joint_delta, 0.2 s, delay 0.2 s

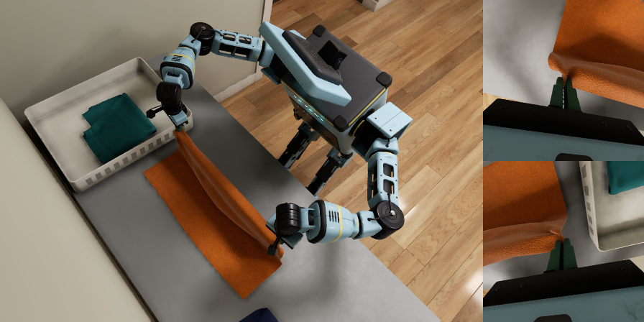R joints 135 46 -102 85 105 -94 43, 555 -301 185, -9 1 -100, -8 -100 0, 4. L joints 121 44 -81 85 -85 104 -132, 554 286 184, -9 -1 -100, 11 -99 0, 4. Torso joints 387. Base. Camera 996 491 1367, -38 -37 -84, -76 64 6

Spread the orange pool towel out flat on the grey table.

R457538483570535487533498 L447540484571552507539497 B500500500
